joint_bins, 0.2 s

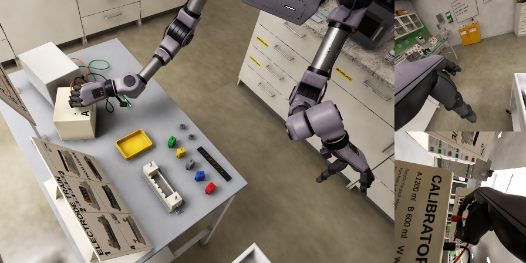R joints 14 14 56 -89 -37 50, 590 -510 158, 17 -91 -37, 95 6 30, 2, tips 14 32 108, 22 55 110, 5 45 64, -12 43 57, -28 40 52. L joints 28 3 94 -48 -109 83, 513 423 324, 21 20 -96, 22 -96 -15, 96, tips 15 12 123, 26 -105 124, 5 -106 125, -16 -106 122, -40 -102 103. Torso joints 655. Base. Camera 1057 148 1012, -56 -18 -81, -47 87 13

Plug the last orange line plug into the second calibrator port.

128 128 128 128 128 128 0 128 129 128 128 127 127 128 128 128 128 128 128 128 128 128 128 128 128 128 128 128 255 128 128 128 128 128 128 128 128 128 128 128 128 128 128 128 128 128 128 128
